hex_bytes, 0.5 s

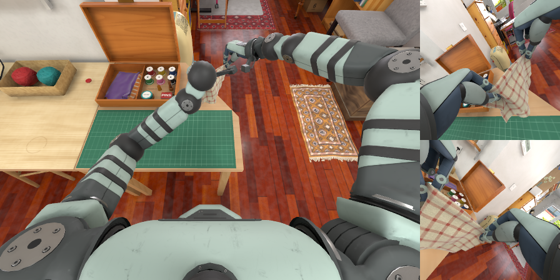R 61 436 557, -32 93 18, -59 -35 73, 0, tips 12 31 106, 14 42 105, 6 42 107, -9 36 47. L -22 441 466, 19 94 27, 49 15 -86, 0, tips 13 -32 106, 21 -39 104, 7 -41 107, -8 -36 47. Base. Head 0 62. Camera 1367, 0 89 46, 100 0 0

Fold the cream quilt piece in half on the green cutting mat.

6269237A46B87466E0FFF800800800800800800800800800800800800A187A181982283972CFFF800800800800800800800800800800800800800800800800800
